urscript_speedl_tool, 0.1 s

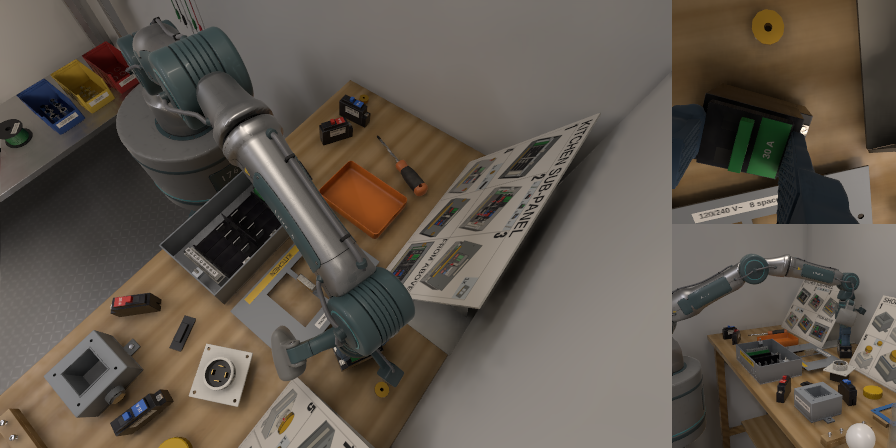R 15 651 87, -9 100 -4, -91 -10 -40, 56. Base. Camera 713, 0 89 45, 100 1 0

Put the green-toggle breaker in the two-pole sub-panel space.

speedl(in_tool([0.003, 0.014, -0.137, 0.00, 0.00, 0.00]), a=5)
rq_move(131)
set_base([0.000, 0.000, 0.00])
